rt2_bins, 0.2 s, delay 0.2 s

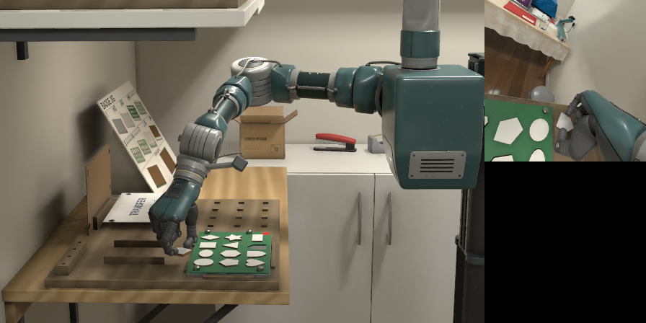R 515 118 51, 0 0 -100, 47 88 0, 15, tips 17 26 107, 17 66 108, 7 45 63, -10 42 56, -22 42 51. Base. Camera 332 1579 571, 4 -97 -23, -100 -4 -1

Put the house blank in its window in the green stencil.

0 94 103 128 127 128 159 255 128 128 128 128 128 128 128 128 128 128 128 128 128 128 128 128 128 128
